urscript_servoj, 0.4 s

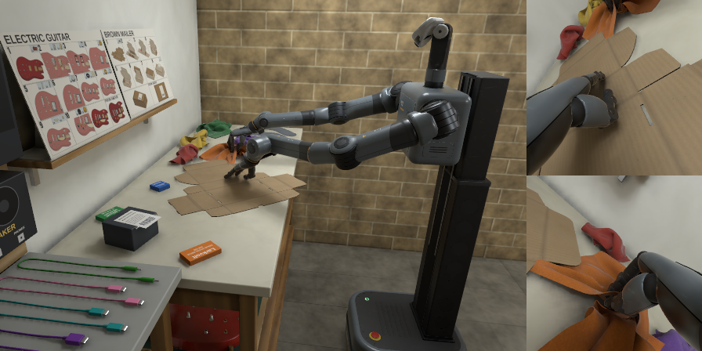R joints 57 35 -35 32 58 -30 -4, 826 -388 877, 28 0 -96, 96 4 28, 0, tips 17 38 124, 24 50 125, 6 53 126, -13 47 121. L joints 63 11 -54 48 59 -52 -3, 711 -44 833, -4 3 -100, -71 71 5, 52, tips 35 -82 91, 33 -143 96, 6 -157 96, -22 -146 95. Torso joints 645. Base. Camera 500 1431 1465, 9 -93 -37, -99 -10 2
servoj([1.0020, 0.6048, -0.6105, 0.5666, 1.0189, -0.5211, -0.0724]) # right
rq_move(255) # right
set_thumb([0.017, 0.038, 0.124]) # right
set_index([0.024, 0.050, 0.125]) # right
set_middle([0.006, 0.053, 0.126]) # right
set_ring([-0.013, 0.047, 0.121]) # right
servoj([1.1062, 0.1964, -0.9394, 0.8445, 1.0326, -0.9009, -0.0506]) # left
rq_move(117) # left
set_thumb([0.035, -0.082, 0.091]) # left
set_index([0.033, -0.143, 0.096]) # left
set_middle([0.006, -0.157, 0.096]) # left
set_ring([-0.022, -0.146, 0.095]) # left
set_torso([0.645])
set_base([0.000, 0.000, 0.0000])

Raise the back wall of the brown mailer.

servoj([1.0873, 0.5809, -0.6130, 0.4314, 1.1173, -0.5267, -0.1963]) # right
rq_move(254) # right
set_thumb([0.022, 0.075, 0.105]) # right
set_index([0.022, 0.027, 0.114]) # right
set_middle([0.006, 0.039, 0.118]) # right
set_ring([-0.013, 0.048, 0.121]) # right
servoj([1.1159, 0.1624, -0.9518, 0.7696, 1.0448, -0.9095, -0.0599]) # left
rq_move(149) # left
set_thumb([0.035, -0.081, 0.090]) # left
set_index([0.033, -0.144, 0.094]) # left
set_middle([0.006, -0.148, 0.106]) # left
set_ring([-0.022, -0.151, 0.088]) # left
set_base([0.000, 0.000, -0.0003])
